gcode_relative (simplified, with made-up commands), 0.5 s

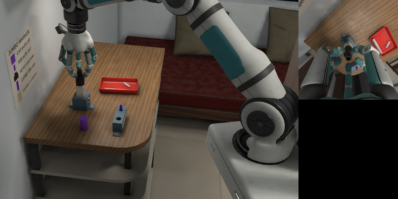R 495 -496 156, 0 -1 -100, -95 32 0, 40, tips 0 -28 146, 26 -9 146, 17 23 147, -16 23 146, -27 -8 146. Camera 522 640 813, -20 -80 -57, -98 21 5

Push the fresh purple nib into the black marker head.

G91 G1 X-19.1 Y13.9 Z26.1 A0.0 B0.0 C-0.5 S40.1
